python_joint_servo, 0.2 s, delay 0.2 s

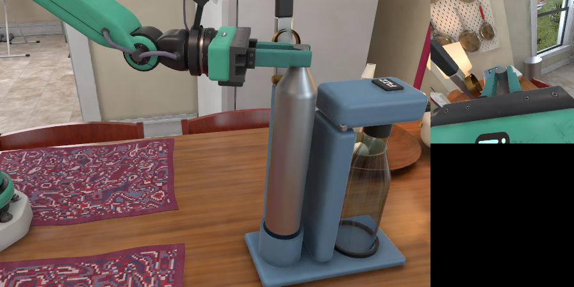R joints -25 8 116 -34 0, 536 252 1136, 90 43 -1, 43 -90 0, 22. Camera 719 -241 1288, -48 73 -49, 84 55 -1
arm.servo_j([-0.440, 0.136, 2.030, -0.587, -0.001])
arm.gripper.move(0.022)

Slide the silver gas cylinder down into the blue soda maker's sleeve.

arm.servo_j([-0.441, 0.146, 2.040, -0.616, 0.000])
arm.gripper.move(0.000)
